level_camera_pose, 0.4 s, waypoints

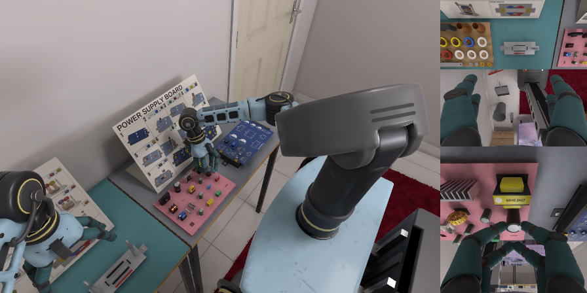R -22 752 581, 34 90 -26, 60 1 80, 19, tips 18 -17 131, 19 18 131, -19 6 128, -19 -6 128. L -269 495 164, 0 100 0, 61 0 79, 112, tips 19 66 131, 19 -66 131, -19 -66 131, -19 66 131. Base. Camera 814, 1 73 68, 100 -2 0
R494688395534590474560501580019t500500500i500500500m500500500r500500500 L433624291500600500561500579112t500500500i500500500m500500500r500500500 B500500500

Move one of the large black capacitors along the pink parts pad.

R494689395534590474560501580005t500503499i500496498m500498499r500501499
